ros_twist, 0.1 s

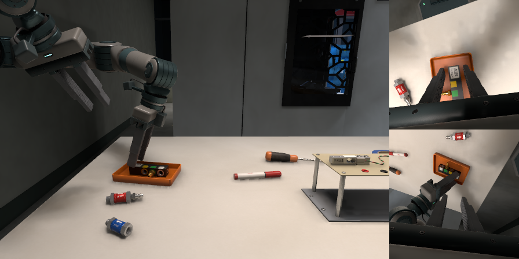R 598 -141 226, 22 60 -77, -97 3 -26, 34. L 651 -36 48, -33 4 -94, 12 99 0, 46. Camera 876 -716 301, -8 97 -23, 100 8 0

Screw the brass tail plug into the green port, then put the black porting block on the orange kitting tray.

right_twist: {linear: {x: 0.000, y: 0.000, z: 0.000}, angular: {x: 0.00, y: 0.00, z: 0.00}}
right_gripper: {position: 0.034}
left_twist: {linear: {x: 0.011, y: -0.008, z: 0.184}, angular: {x: 0.00, y: 0.00, z: 0.00}}
left_gripper: {position: 0.046}
